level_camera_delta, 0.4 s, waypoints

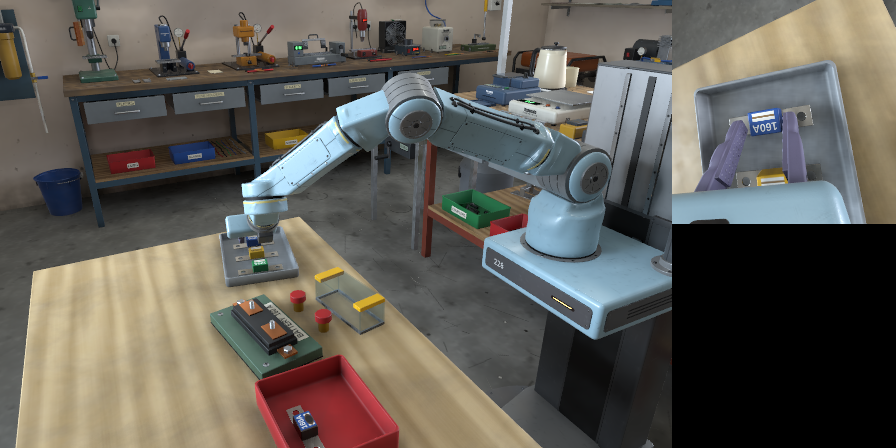R -181 521 1085, -17 75 64, 97 0 26, 40. Base. Camera 1399, -1 42 91, 100 2 0

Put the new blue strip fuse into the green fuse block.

R496507504499499500499 B500500500
